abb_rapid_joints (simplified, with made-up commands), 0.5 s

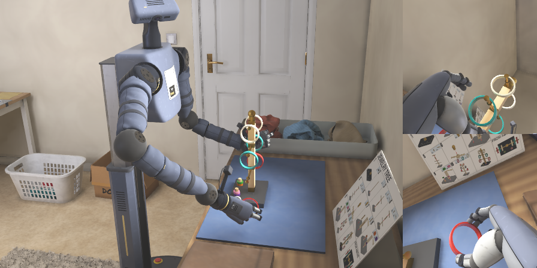R joints 41 70 -90 99 40 4 107, 455 -247 92, 6 86 -51, 91 -25 -33, 62, tips 16 10 125, 23 88 125, 6 88 125, -10 43 56, -22 41 51. L joints -1 19 -6 73 -33 74 130, 435 148 197, -10 -97 21, -87 -2 -50, 86, tips 15 4 124, 24 -97 125, 6 -97 125, -10 -40 66, -21 -39 60. Torso joints 819. Base. Camera 654 -1616 892, -24 91 -35, 97 24 -4
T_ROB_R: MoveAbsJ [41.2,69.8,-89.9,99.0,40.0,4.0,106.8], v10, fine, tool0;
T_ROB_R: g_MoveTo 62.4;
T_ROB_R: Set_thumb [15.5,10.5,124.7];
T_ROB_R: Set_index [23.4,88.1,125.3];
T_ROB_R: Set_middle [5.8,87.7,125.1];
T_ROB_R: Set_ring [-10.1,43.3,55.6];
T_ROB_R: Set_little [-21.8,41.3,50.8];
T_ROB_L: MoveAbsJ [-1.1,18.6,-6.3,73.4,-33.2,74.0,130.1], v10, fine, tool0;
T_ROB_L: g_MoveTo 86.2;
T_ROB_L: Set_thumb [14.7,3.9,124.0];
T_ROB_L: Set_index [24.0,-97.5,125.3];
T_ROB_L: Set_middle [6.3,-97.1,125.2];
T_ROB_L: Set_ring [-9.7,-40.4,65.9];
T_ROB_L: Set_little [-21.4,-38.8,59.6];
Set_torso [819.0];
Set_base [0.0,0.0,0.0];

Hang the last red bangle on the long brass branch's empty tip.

T_ROB_R: MoveAbsJ [40.0,65.7,-94.9,91.7,40.2,26.0,120.3], v60, fine, tool0;
T_ROB_R: g_MoveTo 47.6;
T_ROB_R: Set_thumb [18.7,53.7,112.5];
T_ROB_R: Set_index [21.7,63.3,122.9];
T_ROB_R: Set_middle [5.5,63.9,120.2];
T_ROB_R: Set_ring [-10.4,42.7,55.6];
T_ROB_R: Set_little [-21.4,41.3,50.8];
T_ROB_L: MoveAbsJ [-1.1,18.5,-6.3,73.3,-33.2,74.1,130.1], v10, fine, tool0;
T_ROB_L: g_MoveTo 86.0;
T_ROB_L: Set_thumb [14.7,3.8,124.1];
T_ROB_L: Set_index [24.0,-97.9,125.3];
T_ROB_L: Set_middle [6.3,-97.7,125.2];
T_ROB_L: Set_ring [-9.8,-40.2,65.8];
T_ROB_L: Set_little [-21.2,-38.8,59.7];
